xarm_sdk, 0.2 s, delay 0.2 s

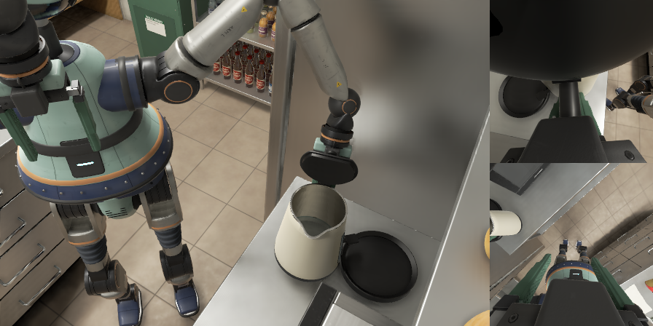R 346 46 1383, 0 0 -100, 0 -100 0, 80. L 306 512 1052, 42 -27 -87, -51 -86 2, 24. Camera 816 215 1829, -64 15 -75, 23 97 0
right.set_servo_cartesian([346.1, 45.8, 1382.5, -179.9, 0.0, -0.1])
right.set_gripper_position(850)
left.set_servo_cartesian([305.6, 511.6, 1051.9, 178.4, -29.9, -29.6])
left.set_gripper_position(252)

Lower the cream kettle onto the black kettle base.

right.set_servo_cartesian([345.0, 44.7, 1382.7, -179.9, 0.0, -0.1])
left.set_servo_cartesian([330.0, 591.4, 1057.1, 179.6, -31.6, -23.4])
left.set_gripper_position(1)
